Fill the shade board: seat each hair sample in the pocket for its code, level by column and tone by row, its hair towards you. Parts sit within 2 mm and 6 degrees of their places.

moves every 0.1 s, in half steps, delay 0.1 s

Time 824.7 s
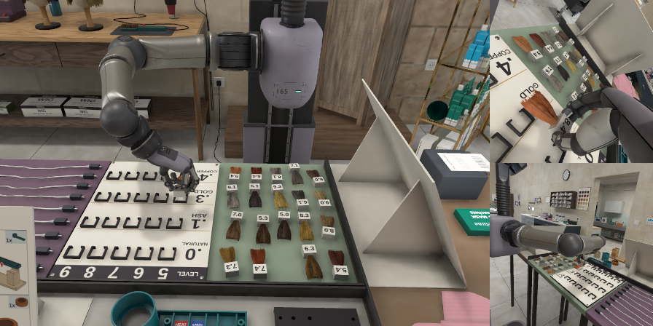C535 R463625406500600500600500498023t513521604i520556605m505557605r491535550e428575476

R352508626
R361516618
R374528607e499526591
R397534587e503518568
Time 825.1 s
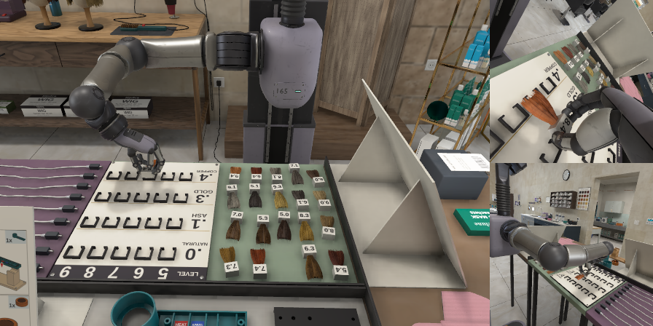C535 R441627424500600500600500498023t513521604i520556605m505557605r491535550e426581494

R424534563
R453526541
hold
hold
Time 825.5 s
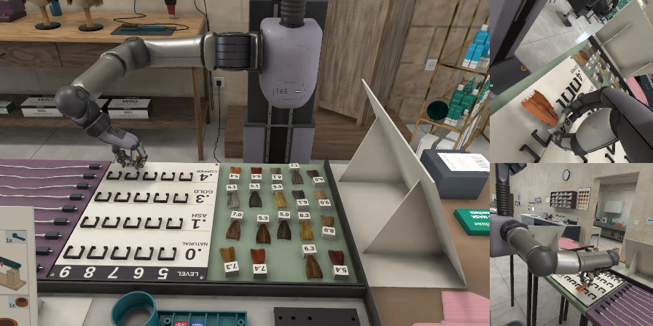C535 R432631432499600500600501498023t513521604i520556605m505557605r491535550e427582500

hold
R500500500
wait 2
R502508500
R502516500
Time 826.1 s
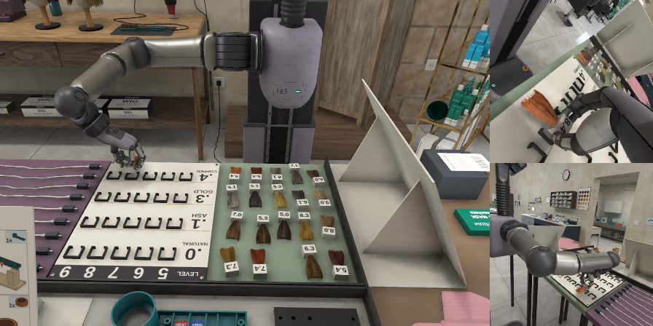C535 R431632433499600501600501498023t513521604i520556605m505557605r491535550e427582500

R502522500498498502500
R502522500
R502518500
R502514500500500500500t500504499i499498500m500498500r500500499
